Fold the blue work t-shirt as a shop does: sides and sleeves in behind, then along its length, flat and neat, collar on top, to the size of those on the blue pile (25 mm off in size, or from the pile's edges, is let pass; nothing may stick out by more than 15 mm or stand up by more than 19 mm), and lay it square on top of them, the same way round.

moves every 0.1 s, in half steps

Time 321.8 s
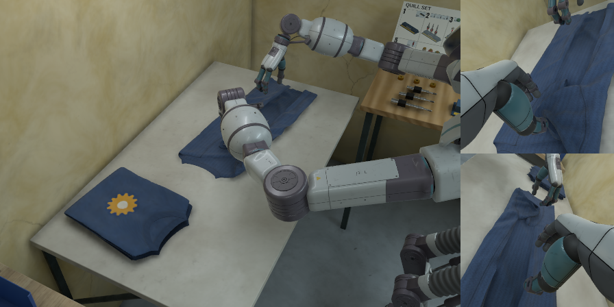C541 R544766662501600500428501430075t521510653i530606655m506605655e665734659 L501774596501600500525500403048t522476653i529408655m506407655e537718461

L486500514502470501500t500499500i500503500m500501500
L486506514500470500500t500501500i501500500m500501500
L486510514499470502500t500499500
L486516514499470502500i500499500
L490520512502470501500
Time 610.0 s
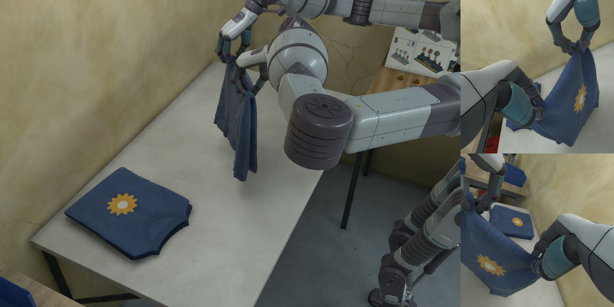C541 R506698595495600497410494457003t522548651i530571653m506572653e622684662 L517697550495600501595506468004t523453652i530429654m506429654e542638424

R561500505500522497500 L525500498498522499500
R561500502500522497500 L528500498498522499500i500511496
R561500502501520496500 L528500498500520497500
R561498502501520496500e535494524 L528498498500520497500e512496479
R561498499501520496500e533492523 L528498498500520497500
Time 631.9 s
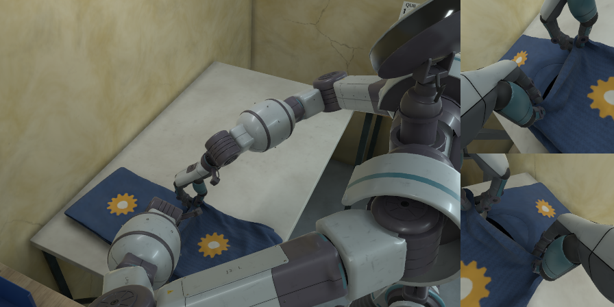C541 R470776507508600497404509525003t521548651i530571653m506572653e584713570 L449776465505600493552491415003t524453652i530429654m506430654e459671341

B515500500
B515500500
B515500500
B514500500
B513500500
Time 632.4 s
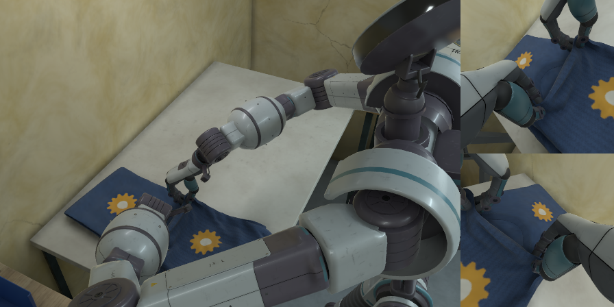C541 R463776510508600497404509525003t521548651i530571653m506572653e578713574 L442776468505600493552491415003t524453652i530429654m506430654e452671344

B513499500
B512499500
B511500500
B511500500
B510500500
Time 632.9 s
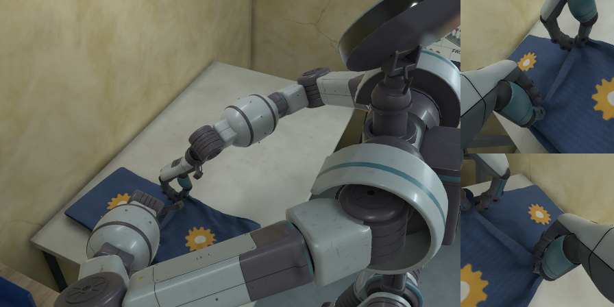C541 R458776513508600497404509525003t521548651i530571653m506572653e572713576 L438776471505600493552491415003t524453652i530429654m506430654e447671347

B509500500
B508500500
B508500499
B507500500
B506500500
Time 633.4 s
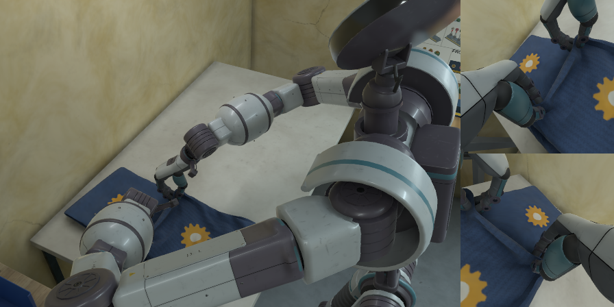C541 R454776515508600497404509525003t521548651i530571653m506572653e569713578 L434776473505600493552491415003t524453652i530429654m506430654e443671349

B506500500
B505500500
B504500500
B503500500
hold
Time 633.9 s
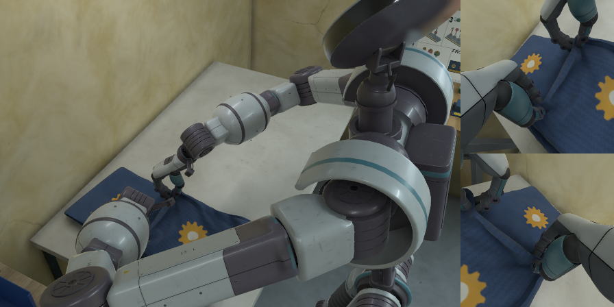C541 R452776516508600497404509525003t521548651i530571653m506572653e567713579 L431776474505600493552491415003t524453652i530429654m506430654e441671350

hold
hold
hold
hold
hold
hold
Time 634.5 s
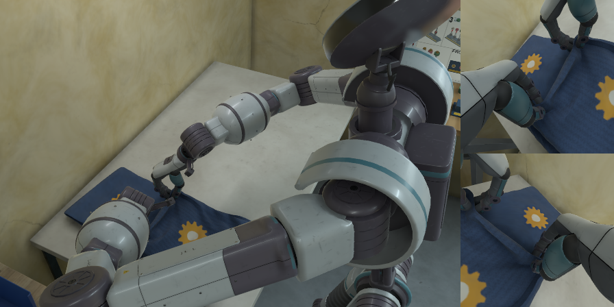C541 R452776516508600497404509525003t521548651i530571653m506572653e566713579 L431776474505600493552491415003t524453652i530429654m506430654e441671350

R496500502 L496500502
R493498505 L491498505
R488498508500502500500 L487498510500502500500
R485496511 L481496513
R480498515500504500500 L476498516500504500500
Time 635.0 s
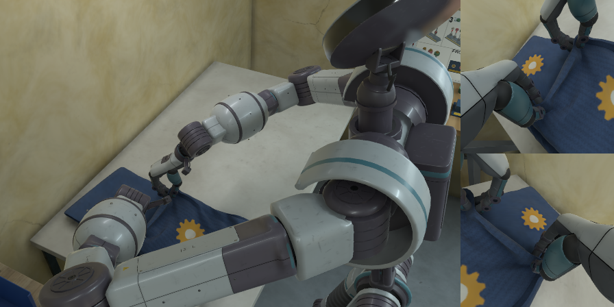C541 R449776517508600497404509526003t521548651i530571653m506572653e565713579 L428776476505600493551491414003t524453652i530429654m506430654e440671352

R476496516 L470496517
R474496515500504500500 L469496518500504500500
R473496517 L470496520
R475496518502504501500 L470498520502504501500e492488525
R475498518502504501500 L472500518500504503500e492490525
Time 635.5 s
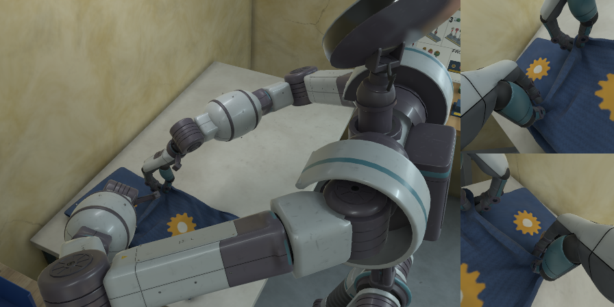C541 R443775522508600497405509529003t521548651i530571653m506572653e562712578 L421775481504600493548491413003t524453652i530429654m506430654e438669357

R476498516502504501500 L470498520
R476500516500504500500 L469498518500504500500
R476500516500504500500 L469498518
R474500515 L469500518500504500500
R474500515500502500500e483492496 L470500520
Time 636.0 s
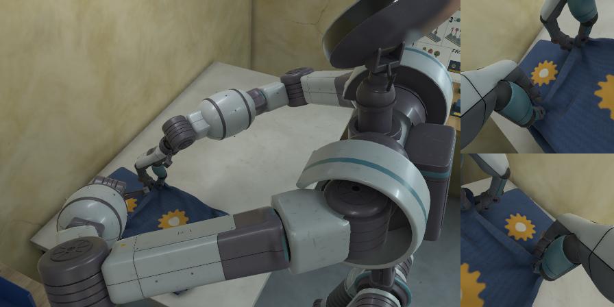C541 R437775526508600497406509532003t521548651i530571653m506572653e558712577 L413775485504600492545491411003t524453652i530429654m506430654e437667363

R475500518500504500500 L470502520500504500500
R475498518502504501500 L470500520
R477502518502504501500 L469502518502504501500
R476502516 L470502520
R475500518500504500500 L470500520e496496530
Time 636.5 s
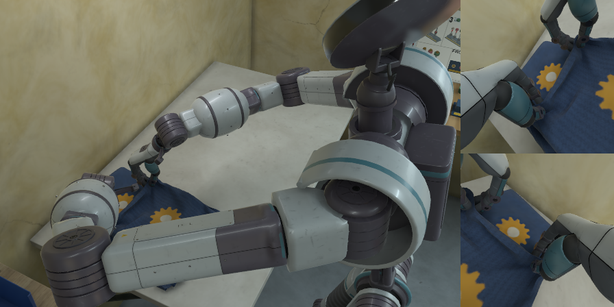C541 R431775530508600497406508534003t521548651i530571653m506572653e555711575 L406775491504600493543492410003t524453652i530429654m506430654e436667369

R475502518 L470502520499502502500e496494530
R475502518500504500500 L468500520499504502500
R473502519 L470502520
R472500518 L470500520
R472500518 L470500520
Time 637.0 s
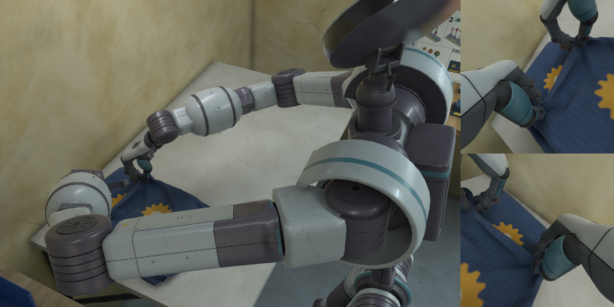C541 R424776534508600497407509536003t521548651i530571653m506572653e550711574 L399776495503600492542491409003t524453652i530429654m506430654e435667376

R473504517 L470502520
R473504519e483492496 L470504520
R472502521 L472504521502502501500
R472502521 L470504520
R470502520 L469502518e501508530
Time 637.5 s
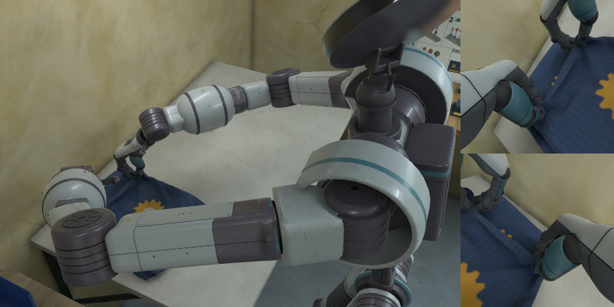C541 R417776539508600497407509536003t521548651i530571653m506572653e546710572 L391777500503600492541492409003t524453652i530429654m506430654e435671383

R473502519502502501500 L473502519e501506530
R477502518 L479502516e502506525
R485506511 L485506511e500510518
R488502508 L488502508
R493500505
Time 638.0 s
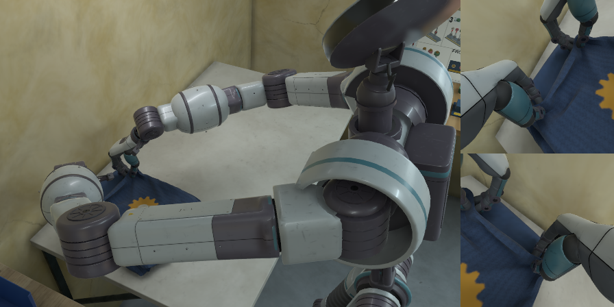C541 R412777542508600497408508537003t521548651i530571653m506572653e542709570 L387777504503600492541492409003t524453652i530429654m506430654e435672388

hold
hold
hold
hold
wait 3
R499500502 L497500503
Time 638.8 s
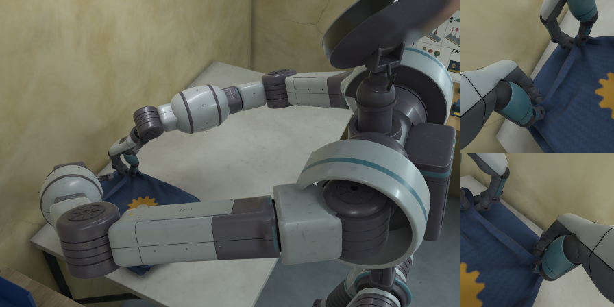C541 R412777543508600497408508537003t521548651i530571653m506572653e542709570 L387777504503600493541492409003t524453652i530429654m506430654e435672388

R496500505 L495500503
R492500506500500503500 L492502506
R491502508 L489502507502500501500
R491502508500500503500 L491502508504500501500
R491502508502500504500 L491502508
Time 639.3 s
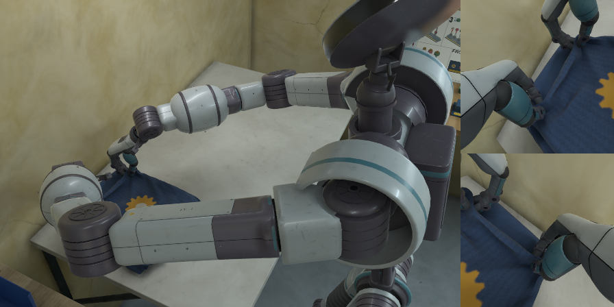C541 R411777544506600497407507537003t521548651i530571653m506572653e542709569 L385777505503600494541493409003t524453652i530429654m506430654e436674390

R491500508 L491502508503500503500
R492502506502500504500 L491502508503502503500
R491502508 L492502506503500503500
R491504508502500504500 L489504507504500501500
R491502508 L491504508
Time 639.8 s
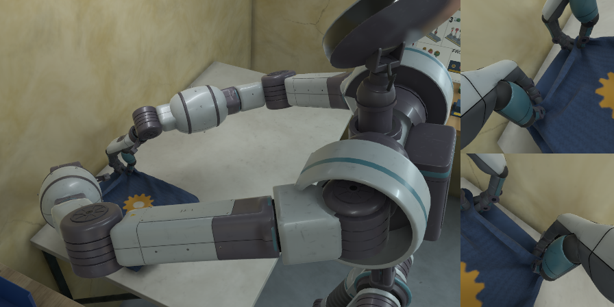C541 R409778546504600498407504537003t521548651i530571653m506572654e542710569 L383778507501600496541496409003t524453652i530429654m506430654e436676391

R491504508502500504500 L489504507503500503500
R491502508 L489502507503500503500
R491502508502500504500 L489502507503500503500
R489502507 L492504506504500501500
R491504508502500504500 L489502507
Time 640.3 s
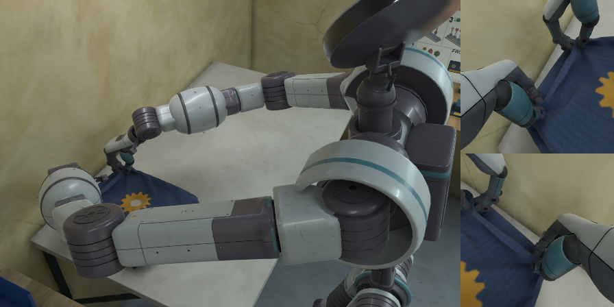C541 R406778548501600500407501537003t521549651i530571653m506572654e541710568 L380778509500600499541499409003t524453652i530429654m506430654e437678392

R491504508502500504500 L488504505503500503500
R492504506502500504500 L489504507503500503500
R491504508 L492506506503500503500
R491504508502500504500 L491504508503500503500
R491504508 L489504507503500503500
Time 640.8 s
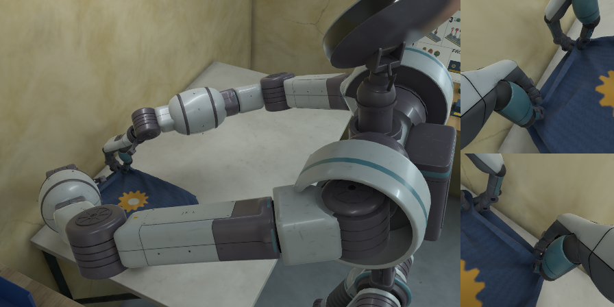C541 R404779549498600501407498537003t521549651i530571653m506572654e541711568 L378779510499600502541502409003t524453652i530429654m506430654e437680393

R491506508502500504500 L489504507504500501500
R489504509502500504500 L491506508
R491504508 L492506506503502503500
R493504505 L493506505
R496502505502500501500 L495504503502500501500e499498504
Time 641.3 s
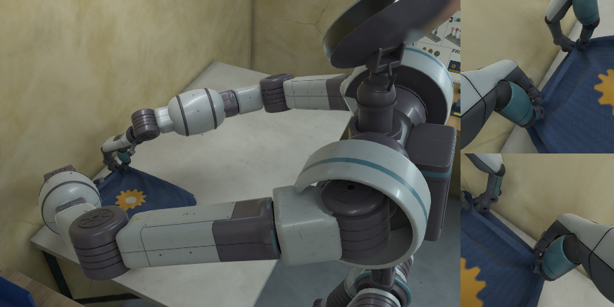C541 R402780551496600502407495537003t522549651i530571653m506572654e540711567 L376780512498600504540505409003t524453652i530429654m506430654e438682394

hold
R499504502
hold
L498502499
hold
R499500502t501508497i500493498m500497499 Lt499489497i499509497m500502499
R497498503t501499500i500500499m500502500 L499500502t498499499i500501499m500497500
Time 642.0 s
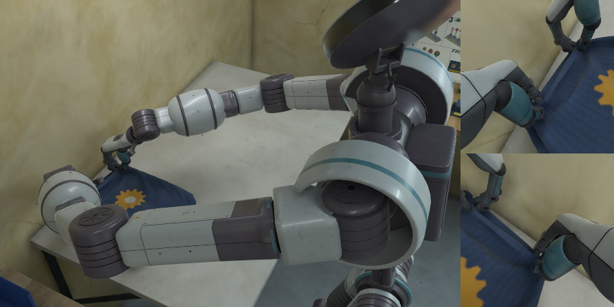C541 R402780551495600502407495537003t522548651i530571654m506572654e540712567 L376780512498600505541505409003t524453652i530429654m506430654e438682395

R495496503t500490502i500507501m500507501e497490503 L496498502t498509501i500493500m500491501
R495496503t500487502i500509501m500508501 L495498503t498511501i500491500m500490500
R496496502t499487502i500509502m500507501 L496498502t498512501i500490500m500492500
R499498502t499491501i500504501m500503500 L499496502t498509501i500495500
R499494502t500496501i500501500 L497492500t498507500
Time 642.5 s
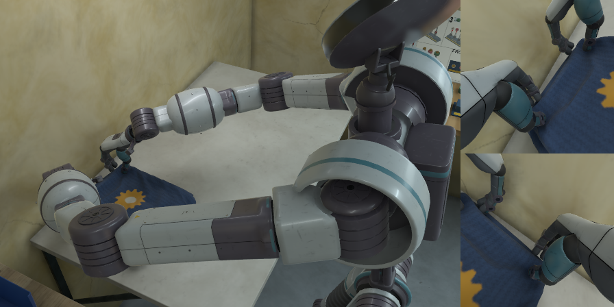C541 R401779552495600502407495537026t521534653i530581655m506581655e539710567 L375779513498600505541505409026t521466653i530419654m506419654e438682395

R497486500t500498500 L497486500i500501500
R499482502 L497482500t499502500
R500474500t500501500 L500476500t501498500
R503464500t500502500 L503464500t501496500
R507456495 L508456496
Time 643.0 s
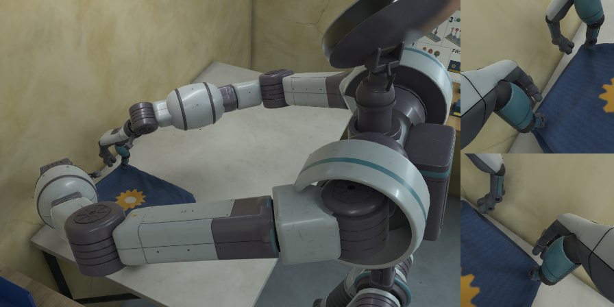C541 R401773552495600503407494537026t521535654i530581655m506581655e540708569 L375773513497600505541506409026t521466653i530420654m506419654e437679394

R527452496499498502500 L514450478500498500500e491454461
R552450500499496502500 L521450450503496500500e490446431
R574452505500496503500 L525448430503494500500m500501500
R580452504500494503500 L531452426503492500500
R581458500500494503500e571478546 L534458432503492500500
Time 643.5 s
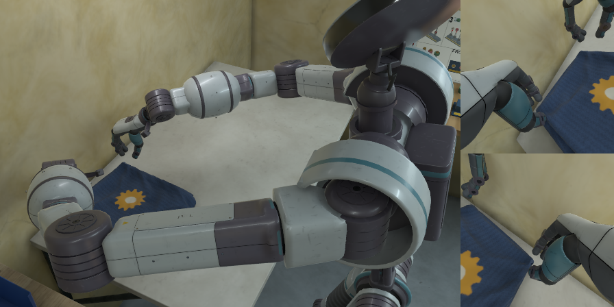C541 R415760552492600503406492534025t521535653i530581655m506581655e552705578 L380760500496600507545508411025t521465653i530420654m506420654e435666377

R577462499500494500500 L534462435503492500500
R578470495500492500500 L537468440
R579476490498490499500 L542476444501496498500e511478428
R580478486498488499500 L544478448
R578476485498488499500 L545476449
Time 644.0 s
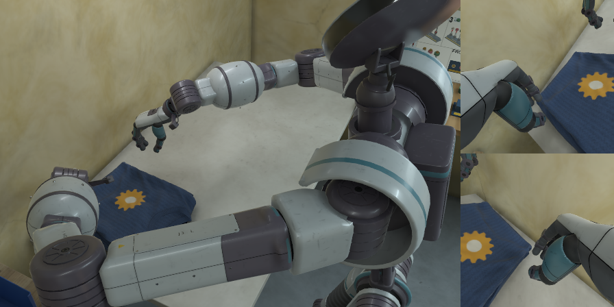C541 R434753550491600502404491527025t521535653i530581655m506581655e569700587 L390753485495600508549510413025t521465653i530420654m506420654e437660358

R579480483500488500500e569474527 L548478449
R581482484498488499500 L549480447
R582484483498486499500 L551482449
R582484480498486499500 L551484449e520490441
R583486476500486497500 L554486451e522490443
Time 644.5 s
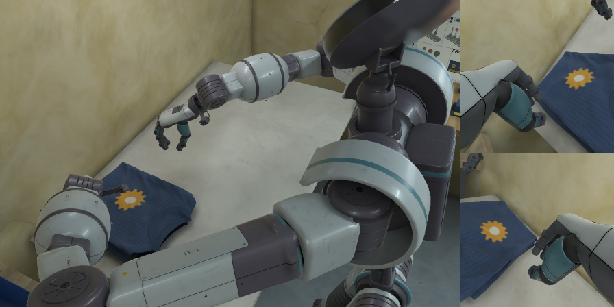C541 R454748546490600501402490516025t521535653i530581655m506581655e587694593 L403748472495600508549510413025t521465653i530420654m506420654e443658341

R584486474500488497500 L554486454e524492444
R586488473498488499500 L559490455e525498445
R587492471498488499500 L562492458e525500448
R578494472498488499500 L559494461e526500454
R569496474498488499500 L553494468
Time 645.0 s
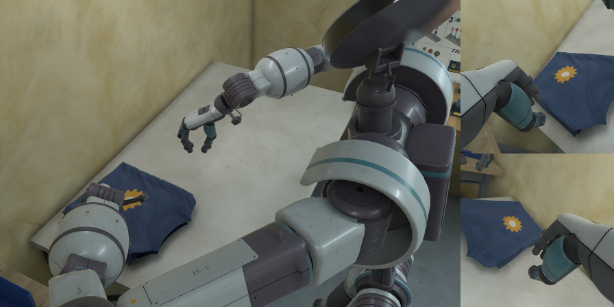C541 R473745539490600501401490507025t521535653i530581655m506581655e604687596 L416746463495600508549510413025t521465653i530420654m506420654e449657327

R555500478498490499500 L542498475
R541502482 L533504483
R522500490 L518500491
R508500496501498498500
hold
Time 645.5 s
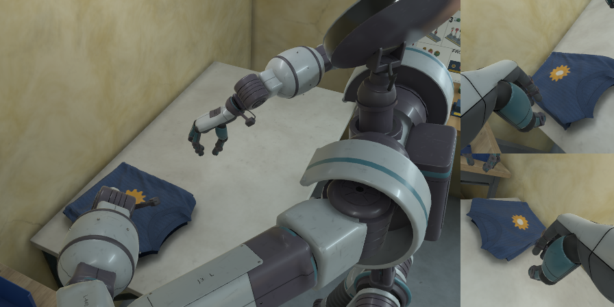C541 R482745535491600500400491502025t521535653i530581655m506581655e612684596 L423745459496600508549509413025t521465653i530420654m506420654e452658322

hold
hold
Rt501500500i500501500 L500500500
Rt522507500i501513502m499508503
Rt551531488i503551496m499528506
Rt561554469i505574482m499568498
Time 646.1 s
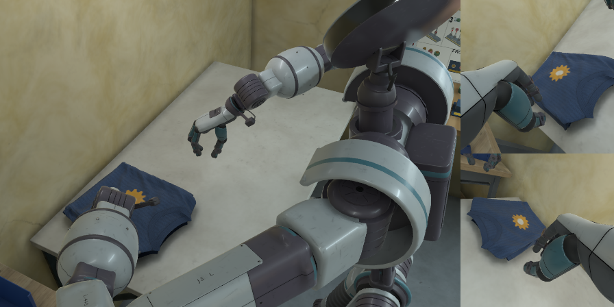C541 R483745536491600500400491502031t545543653i531598657m505591658e611684596 L423745459496600508549509413025t521465653i530420654m506420654e452658322

Rt541569451i506573469m501594472
Rt506566446i505548470m501572471
Rt486545463i503523481
Rt487522482i501510490m500512489
R500500500t491507496m500507493
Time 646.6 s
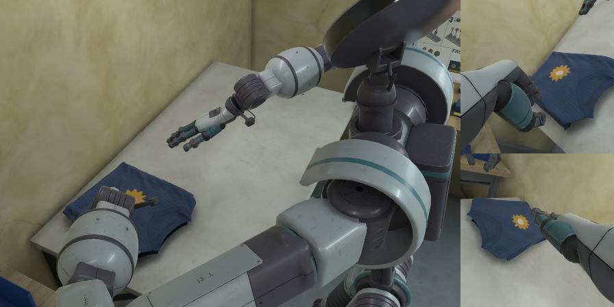C541 R482745536491600500400491502033t577627590i537675622m506684631e611684596 L423745459496600508549509413025t521465653i530420654m506420654e452658322

R500500497t495501502 Lt500503500i500497500m500496500
R503502487499502502500t499499502 L500500500500502500500t500506500i500493500m500493500
R508504472500502503500t499500501 L500500503499506502500t500509500i500491500m500491500
R513506453500504503500t499500500 L499502504499510502500
R517508439502506504500 L500502506500512500500
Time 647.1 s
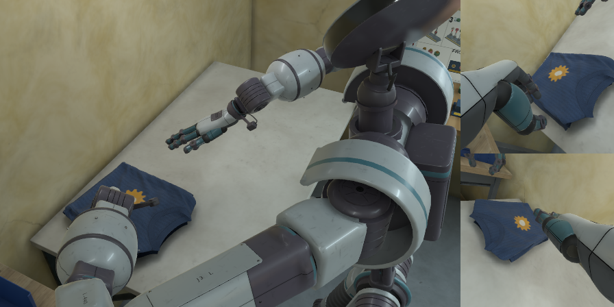C541 R484746531490599500401490503035t574628592i537677620m506689626e611686595 L423745459496600508545509411041t521473653i530411654m506411654e452657323

R519514422502506507500e474542491 L499506504500514500500
R521518413502508507500e468552486 L499506507500516500500
R519522409502508507500e460566479 L499508507500518500500
R516520412504508508500e458574472 L498506509500518500500
R515528414504508508500e455580467 L500516506498518499500
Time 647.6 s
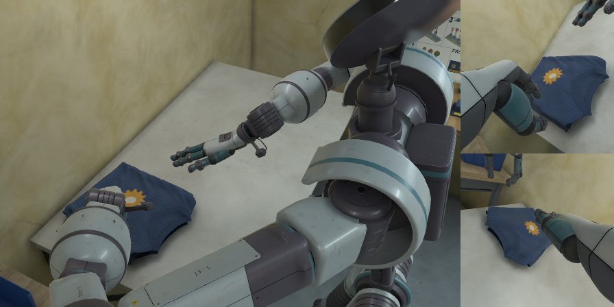C541 R488750510484599503402483510035t572628592i537677620m506689626e603700591 L423747461497600508532509406043t521474653i530410654m506410654e450655325

R512528414502508507500 L501514508500516500500
R508528416502508507500 L499512507500516500500
R506532419502508507500 L500516506500518500500e489488519
R503534422504508508500 L500516506500518500500
R499534423505508507500e455582439 L499516507500518500500
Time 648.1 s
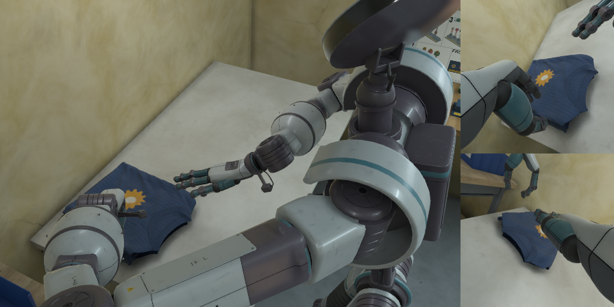C541 R490757490477597506404477517035t572628592i537677620m506689626e591722579 L423751462498600508518509402043t521474653i530410654m506410654e448653330

R494534427505508507500e455574436 L499516507500518500500
R490536429502508507500e456570434 L498518506500518500500
R488542430502508507500e463570432 L500524506498518499500
R483540433504508508500e463566429 L500524506498520499500
R479538435506506508500e464558428 L499520507500524500500
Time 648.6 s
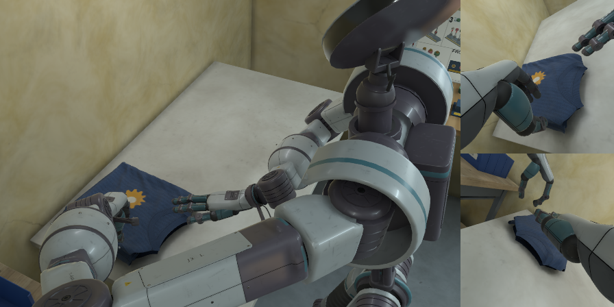C541 R487766472472595510407470523035t572628592i537677620m506689626e581740562 L423755464499600508501508400043t521474653i530410654m506410654e446656334

R479546435506506508500e467554428 L500530503500528500500
R477550437506506508500e471550429 L502536504499530502500
R479554438506506508500e474546428 L500536506499530502500
R478556439506508508500e475542430 L500540506499530502500
R479560441505508507500e478538429 L499544504498528499500
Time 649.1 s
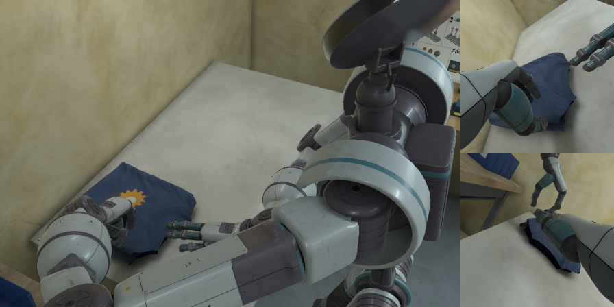C541 R481779457467593518411463527035t572628592i537677620m506689626e573752544 L423764465501600507476507403043t521474653i530410654m506410654e444666338

R478554448505506507500e482532438 L499540504498526499500
R482546456503504505500e486524449 L500534503499522502500
R487536468503502505500e490518463 L502528501499516502500
R491522479502502504500e492510475 L500516503500510500500
R496512489 L500508503500506500500
